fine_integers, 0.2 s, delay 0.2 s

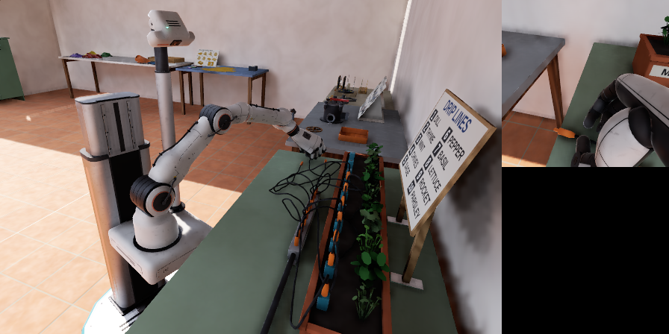R 164 872 821, -14 49 -86, 96 27 0, 5, tips 24 48 155, 25 86 157, 9 62 105, -14 57 93, -30 55 85. Base. Camera 882 -432 1420, -60 68 -43, 74 67 3
16449,87233,82145,-16225,-21342,-4394,453,2448,4805,15502,2518,8603,15704,872,6174,10523,-1374,5715,9343,-2998,5526,8484,0,0,0

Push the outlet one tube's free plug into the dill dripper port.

16540,87210,81853,-16172,-21353,-4455,430,2448,4762,15516,2506,8542,15688,854,6196,10515,-1383,5740,9274,-2963,5520,8492,-16,14,1
